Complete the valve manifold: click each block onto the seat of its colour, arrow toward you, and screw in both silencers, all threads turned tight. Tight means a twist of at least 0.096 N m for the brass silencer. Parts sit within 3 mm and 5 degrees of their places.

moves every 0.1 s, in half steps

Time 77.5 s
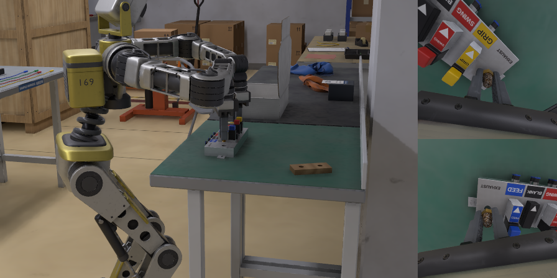C516 R509625685500600500490500599018e496572614 L522629735500600500473500596018e479565793

hold
R500500500
R500502500
R500508500
R500514500498500499500
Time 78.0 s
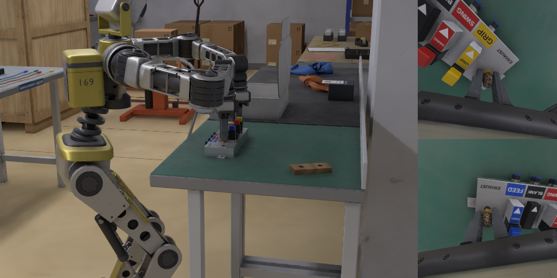C516 R509626685500600500490500600018e496572614 L522629735500600500473500596018e479565793

R500516500
R500514500
R500510500
R500506500500506500500
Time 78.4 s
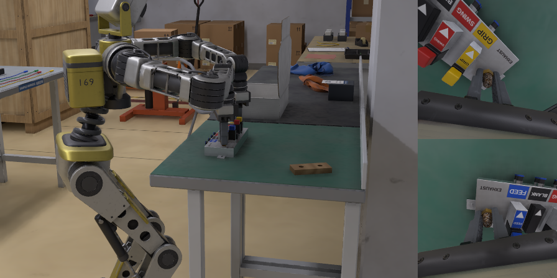C516 R509629685500600500490500600018e496574614 L522629735500600500473500596018e479565793

R500502500500544500500
R500502500500584500500
R500502500500604500500
R500502500500608500500e500498500
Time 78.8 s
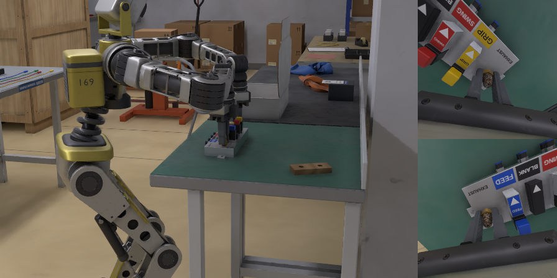C516 R509629685500600499548500588018e496574614 L522629735500600500473500596018e479565793

R501502498500608500500
R501502498500608500500
R501502498500608500500
R500502497501608498500
